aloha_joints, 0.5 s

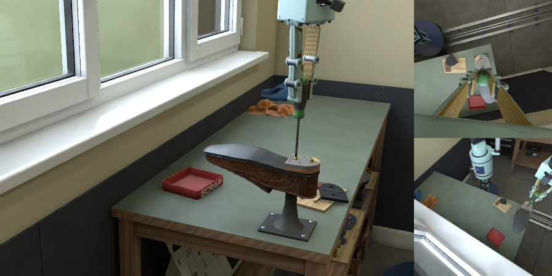R joints -45 38 88 0 54 81, 631 591 1144, 0 0 -100, 60 80 0, 31. Torso joints 213. Base. Camera 692 1876 1429, 12 -94 -31, -99 -13 2
[-0.777, 0.665, 1.540, -0.002, 0.934, 1.419, 0.17, 0.213, 0.000, 0.000, 0.000]

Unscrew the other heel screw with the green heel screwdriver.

[-0.777, 0.667, 1.542, 0.001, 0.929, 0.608, 0.00, 0.213, 0.000, 0.000, 0.000]
